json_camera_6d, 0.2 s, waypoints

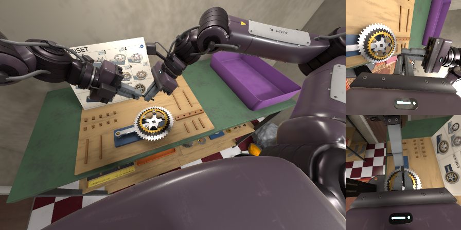R -95 -68 427, -67 59 45, -33 -78 53, 6. L -124 -70 394, 67 21 71, 66 -60 -45, 5. Base. Camera 1389, 0 -56 -83
{"right": {"position": [-0.095, -0.068, 0.427], "rotation": [-0.666, -0.208, -0.717, -0.331, -0.779, 0.533], "gripper": 0.006}, "left": {"position": [-0.124, -0.070, 0.394], "rotation": [-0.333, -0.775, 0.537, 0.663, -0.598, -0.451], "gripper": 0.005}, "base": [0.000, 0.000, 0.000]}

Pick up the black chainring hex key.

{"right": {"position": [-0.095, -0.067, 0.427], "rotation": [-0.666, -0.207, -0.717, -0.332, -0.779, 0.532], "gripper": 0.024}, "left": {"position": [-0.124, -0.070, 0.394], "rotation": [-0.334, -0.776, 0.535, 0.662, -0.597, -0.453], "gripper": 0.000}, "base": [0.000, 0.000, 0.000]}
